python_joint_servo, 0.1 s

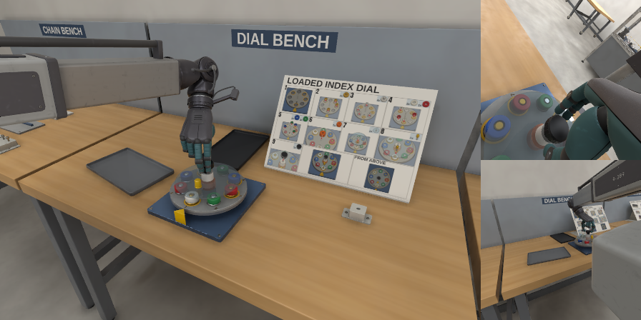R joints 9 82 229 -22 -112 141, 650 -178 120, 0 1 -100, -89 -45 0, 45, tips 14 18 122, 23 78 123, 7 78 123, -9 30 74, -18 31 66. Torso joints 698. Base. Camera 138 -590 494, 74 45 -50, 50 -86 -3
arm.servo_j([0.165, 1.433, 0.229, -0.389, -1.950, 2.457])
arm.gripper.move(0.045)
arm.move_thumb(0.014, 0.018, 0.122)
arm.move_index(0.023, 0.078, 0.123)
arm.move_middle(0.007, 0.078, 0.123)
arm.move_ring(-0.009, 0.030, 0.074)
arm.move_little(-0.018, 0.031, 0.066)
torso.move(0.698)
base.move(0.000, 0.000, 0.000)

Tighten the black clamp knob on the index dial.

arm.servo_j([0.153, 1.453, 0.218, -0.440, -1.927, 2.350])
arm.gripper.move(0.044)
arm.move_index(0.024, 0.077, 0.123)
arm.move_middle(0.007, 0.077, 0.123)
arm.move_ring(-0.008, 0.032, 0.077)
arm.move_little(-0.018, 0.032, 0.069)
